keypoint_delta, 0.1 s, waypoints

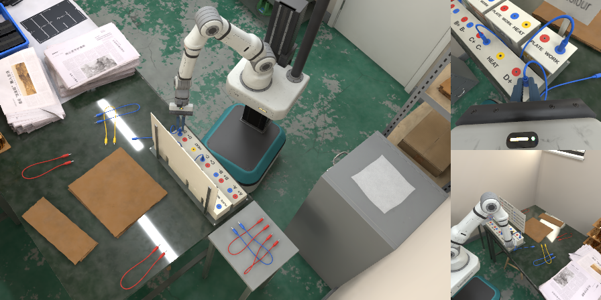R -28 1805 1123, 0 76 -65, -100 -1 0, 11. Base. Camera 1888, 9 87 49, 99 -10 0

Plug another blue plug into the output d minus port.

R500514500489500500511500500
